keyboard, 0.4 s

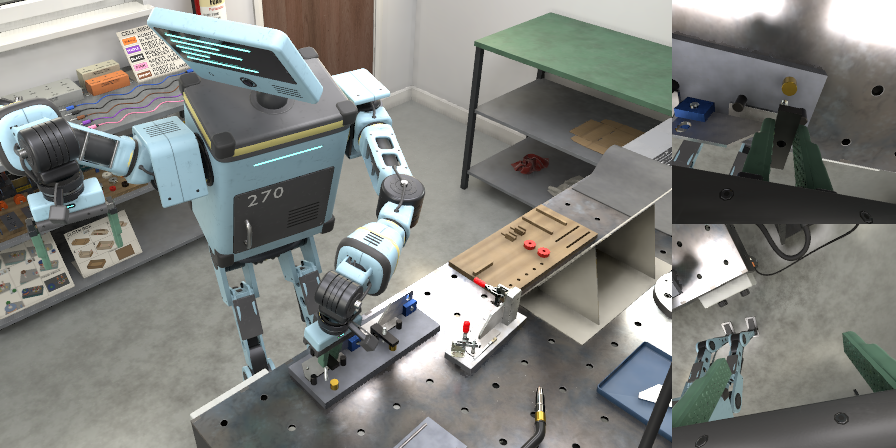R -452 700 884, 0 100 0, -88 0 -48, 110. L -35 1025 924, -12 98 15, -77 0 -64, 19. Base. Camera 1125, -1 59 80, 100 2 0

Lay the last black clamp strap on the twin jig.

L> f13 x19
